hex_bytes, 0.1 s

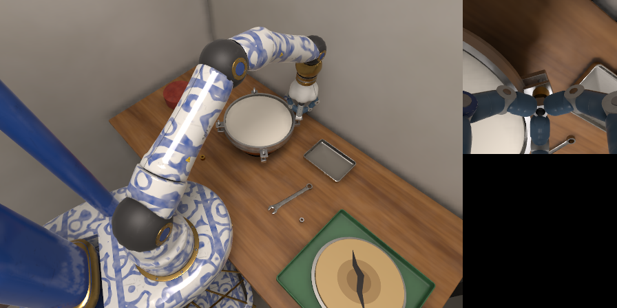R 177 747 650, -1 100 0, 72 0 -70, 9, tips 0 -12 131, 11 7 132, -11 6 131. Base. Camera 1642, -6 83 55, 100 7 0

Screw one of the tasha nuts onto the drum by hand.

8008008007FD803AE9FFF800800800800800800800800800800800800
